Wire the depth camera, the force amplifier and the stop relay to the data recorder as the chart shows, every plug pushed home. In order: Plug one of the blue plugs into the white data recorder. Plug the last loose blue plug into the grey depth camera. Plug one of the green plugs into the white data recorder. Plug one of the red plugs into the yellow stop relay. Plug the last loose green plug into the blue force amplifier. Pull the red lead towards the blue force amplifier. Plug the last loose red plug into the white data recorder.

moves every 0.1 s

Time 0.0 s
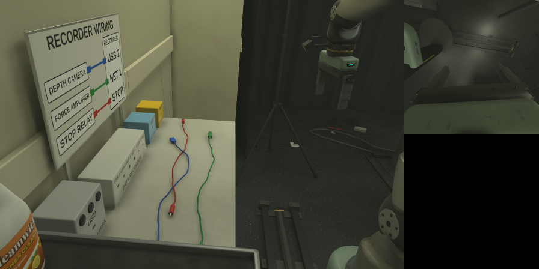C526 R591570455502600503483497599110e592491365

hold
B500496500
B500486500
B500472500
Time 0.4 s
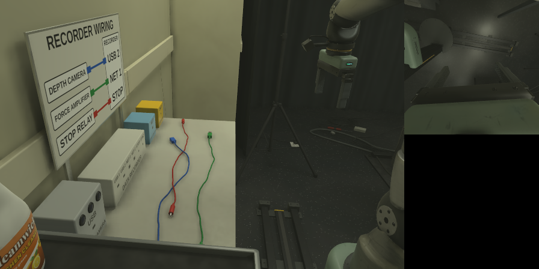C526 R592569459502600503483497599110e592491367

B500458500
B500449500
B501443500
B501441500
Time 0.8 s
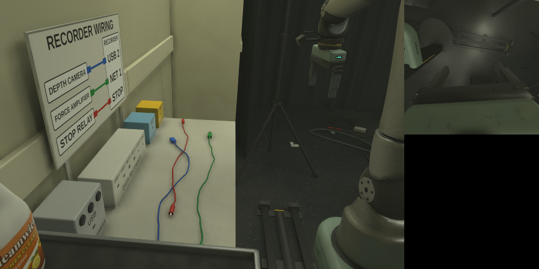C526 R594569482502600503483497599110e594491389

B500442500
B500448500
B500456500
B500466500
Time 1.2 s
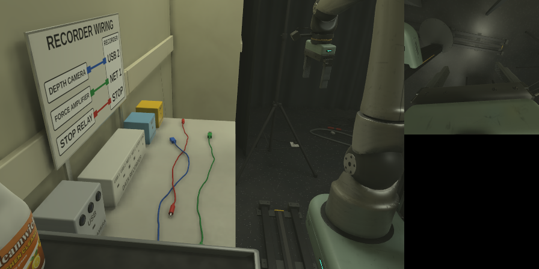C526 R596570505502600503483498599110e596491413

B500479500
hold
hold
hold
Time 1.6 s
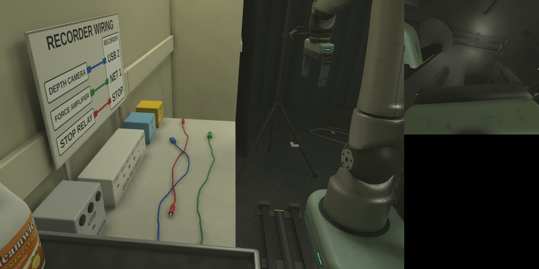C526 R596569508502600503483498599110e597492418

hold
hold
hold
R498501500
R491503501501499502500
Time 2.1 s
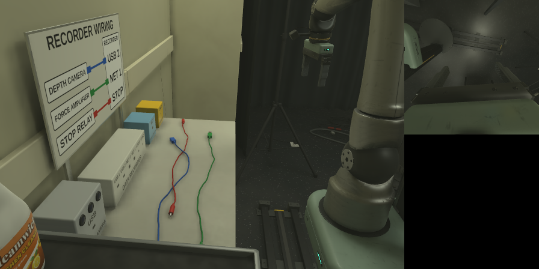C526 R595570508502600503483497599110e597491418

R478506503501498506500
R463510504502497510500
R449513504503496513500
R436514503503496516500
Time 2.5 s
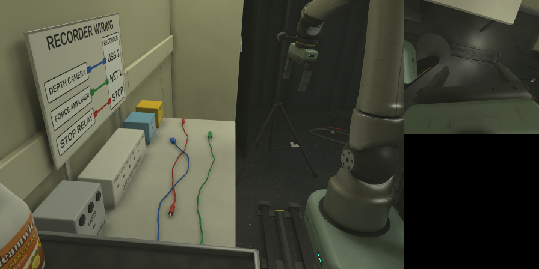C526 R576575509485599506479491597110e596492419

R427515500503497518500
R420514496502499520500
R416513492502500521500
R415512488501502521500
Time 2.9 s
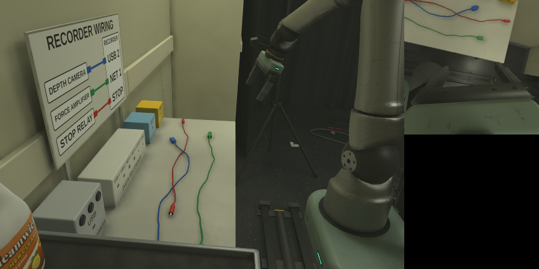C526 R541581506456590508482482597110e592492422

R418510483499505521500e487502505
R424510480498507519500e485502504
R432512478497509517500e486502504
R442513477496510514500e487502503
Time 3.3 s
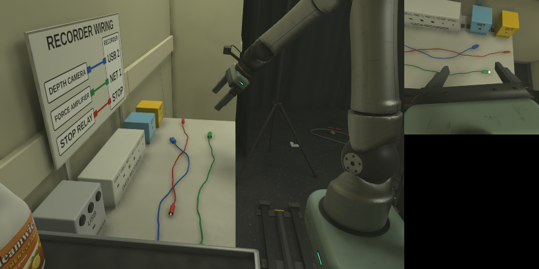C526 R509586497435575511498484599110e586493424

R452515476495511510500e487503502
R461517475494512507500e488503501
R470518476494512505500e489502501
R478518478494510503500e490502501
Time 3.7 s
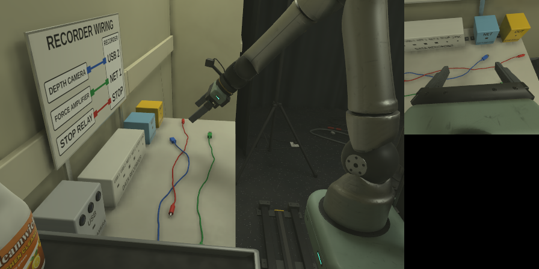C526 R494593487431570516515492599110e581494425

R485518481494509501500e491502500
R491515483496507500500e493501499
R494510487497505499500
R497507493498503499500
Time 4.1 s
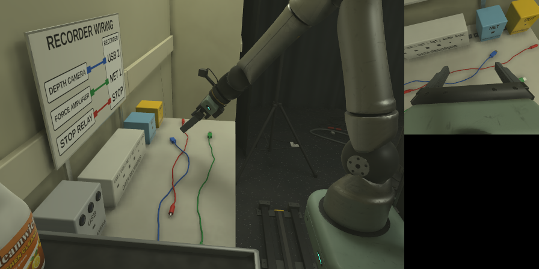C526 R489600479433572519527500596110e578495425

R499503497
hold
R500500500
hold
R500500500500500500460
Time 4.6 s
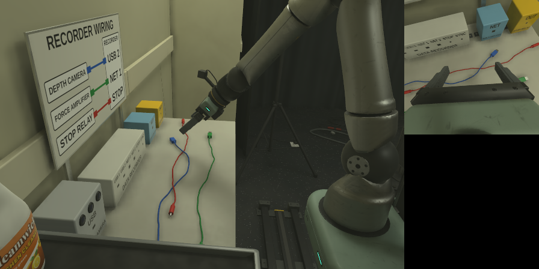C526 R489600479433572519527500596110e577495425

R499501502500502500460
R497502505500505500460
R494504509499510500460
R492505512499513500500
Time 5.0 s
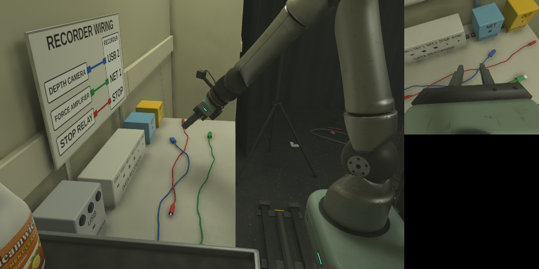C526 R488601481435572524535500594030e576496426

R491507513500515500500
R492507514500517499500
R492508514499518499500
R492508515500518499500
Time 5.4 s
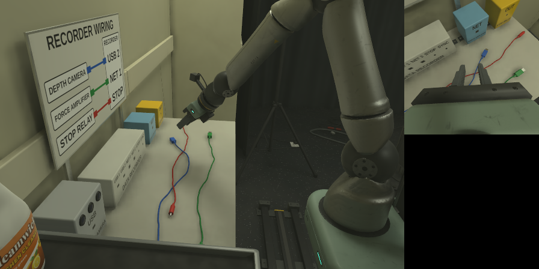C526 R484605487443573538557501582030e566498423

R491507515500518499500
R491506515500518500500
R492506516500518500500
R491506515500517500500
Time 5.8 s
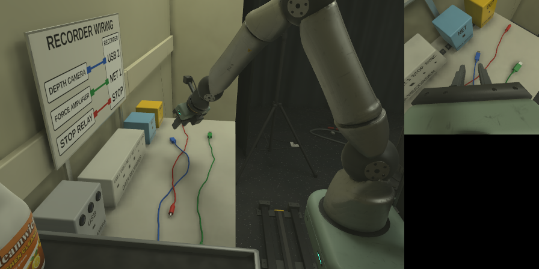C526 R480608494457574552577501564030e550504414

R492507515500517500500
R492508514500517499500e473518492
R492510513500516499500e477517498
R494512514500515500500e479517503
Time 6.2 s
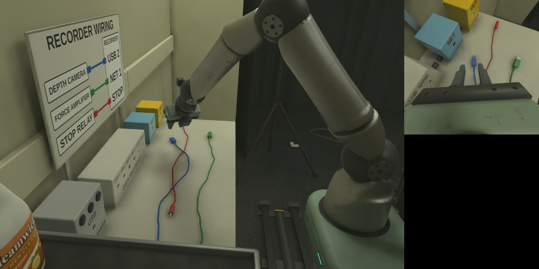C526 R476611500472574561591501542030e538511411

R495516514500514500500e479519506
R495519514500513499500e480520509
R497516511500509499500e486515509
R499510506500504500500e493508507
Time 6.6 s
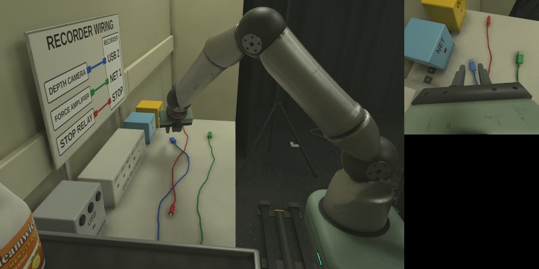C526 R474618505484575564597500525030e530519414

R500505503e497503504
Re500501503
R500501500500501500500e501500504
Re502499504
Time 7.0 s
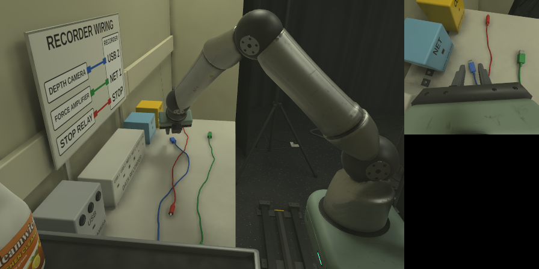C526 R474620507485575565598500522030e530520416

hold
R500500500
hold
hold
R499502502500496500500
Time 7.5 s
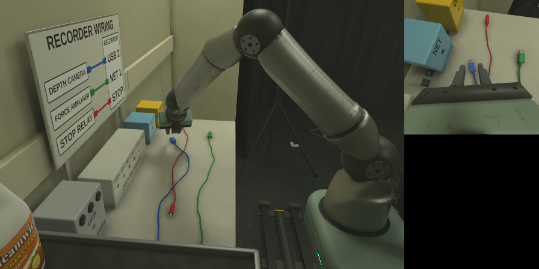C526 R474620507485575565598500522030e530520416

R499504503500493500500
R500505504500492500500
R500506505500490500500
R499509505500490500500
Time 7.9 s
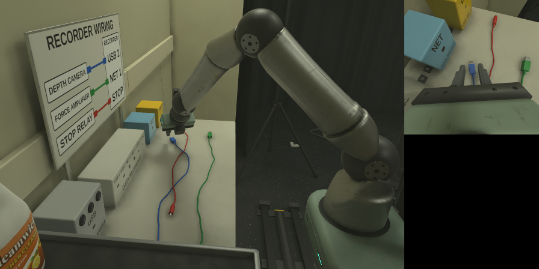C526 R474623509476575562593500536030e531520419

R499511505500492500500
R499514503500495500500
R500516502
R499511501
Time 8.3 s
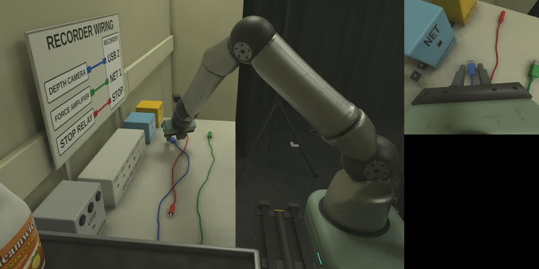C526 R473629510472575561591500542030e527523420

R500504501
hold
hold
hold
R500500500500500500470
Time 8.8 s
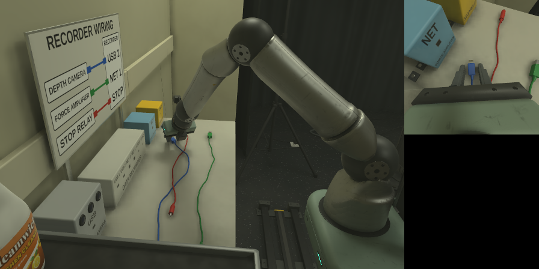C526 R473630510472575561591500542029e527524420

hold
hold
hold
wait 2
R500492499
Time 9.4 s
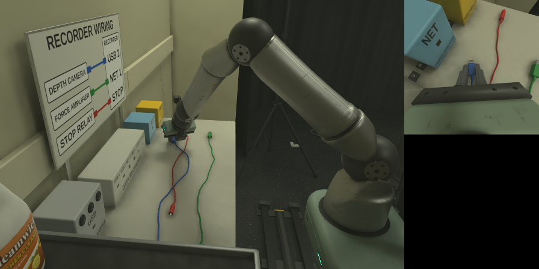C526 R473630510472575561591500542016e527524420

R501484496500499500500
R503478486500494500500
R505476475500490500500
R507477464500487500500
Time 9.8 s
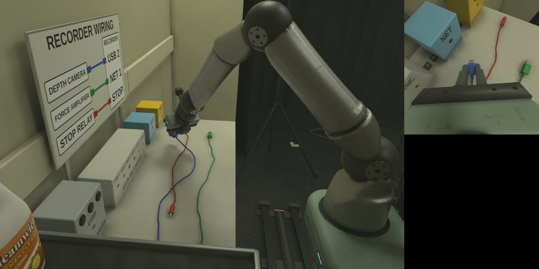C526 R475619502465574557586500552017e534516417

R507480459500484500500
R505484456500483500500
R503488456500484500500e522483477
R500492454500484500500
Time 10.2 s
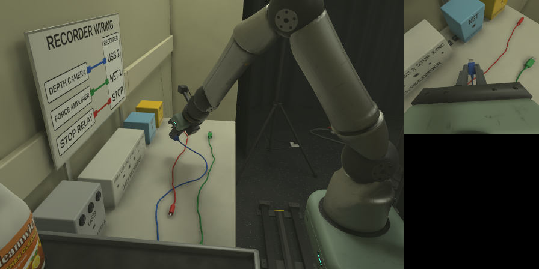C526 R477613482452574547570500572016e544507404

R498495454500484500500
R495497452500483500500
R493500452500483500500e514492488
R491502452499484500500e511494490
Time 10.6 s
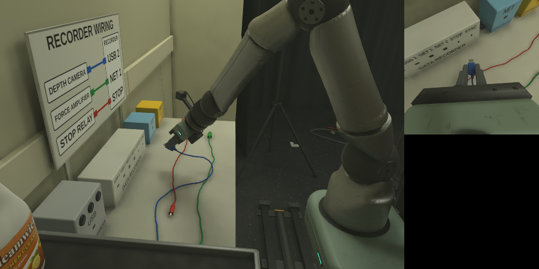C526 R475612461441574533549500587016e551503396

R490504453499484500500e507497489
R488507453500483500500e502499489
R486509455500483500500
R483511458500485499500
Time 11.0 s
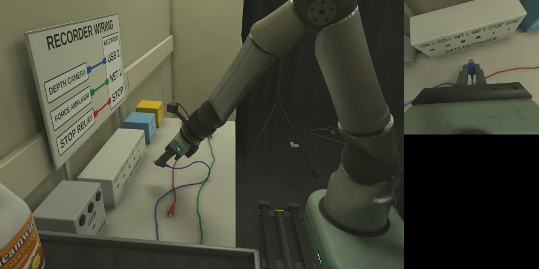C526 R470615440435574517526500597016e552503391

R480512463500486500500
R476512475500489500500
R474511485499492500500
R481508494499495500500
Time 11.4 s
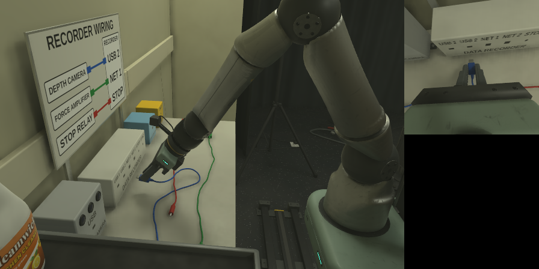C526 R460620430434574508512500599016e545507388

R490505499
R496502500
R498500500
hold
hold
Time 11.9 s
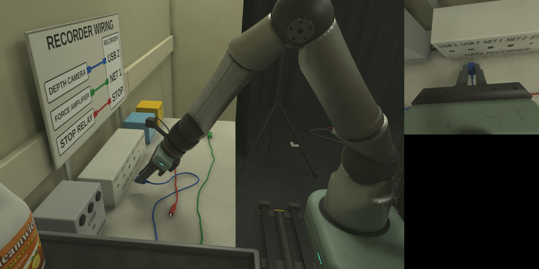C526 R457621430434574506510500600016e542509388

hold
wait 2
R498499501499500496500
R496497501498500491500
R494496502498499490500
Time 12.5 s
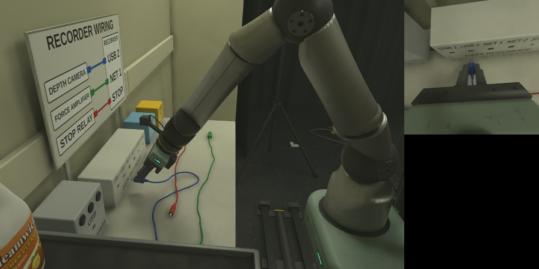C526 R456620430440580505510501600016e543508393

R492495503499500492500e501498515
R491497503500501495500e497502505
R490498502500500498500
R491500501
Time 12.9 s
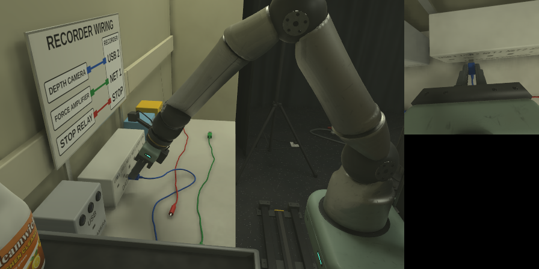C526 R452619431445584505510501600016e542508396

R494500501
R495500501
R493500501
R492500501
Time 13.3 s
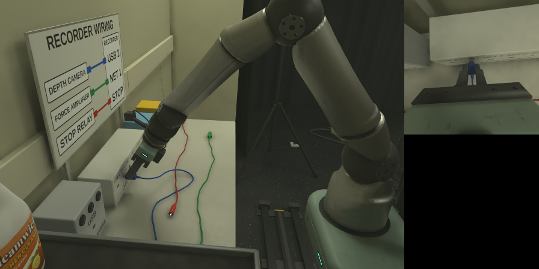C526 R450619431446584504509501600016e541509395

R491500502
R489500502
R489500502
R490500502
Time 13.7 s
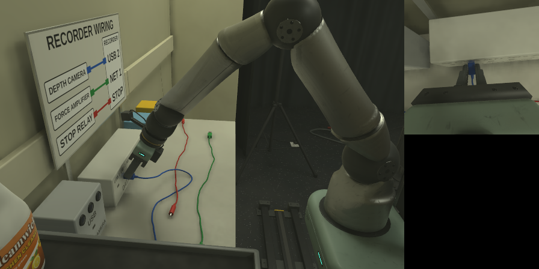C526 R449619431447585504510502600016e539511394

hold
hold
R496501501
R500501501
